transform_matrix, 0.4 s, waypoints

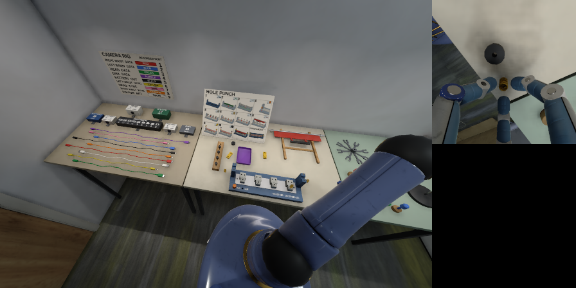R 340 -407 33, 0 0 -100, 50 -87 0, 24, tips 0 -20 147, 17 10 147, -17 10 147. Base. Camera 14 164 790, 61 11 -79, 18 -98 0
matrix: 0.866 0.499 -0.003 0.340 0.499 -0.866 0.002 -0.407 -0.002 -0.003 -1.000 0.033; gripper: 0.024; thumb: 0.000 -0.020 0.147; index: 0.017 0.010 0.147; middle: -0.017 0.010 0.147
base: 0.000 0.000 0.000

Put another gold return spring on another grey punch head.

matrix: 0.867 0.499 -0.001 0.340 0.499 -0.867 0.000 -0.407 -0.001 -0.001 -1.000 0.023; middle: -0.018 0.010 0.147
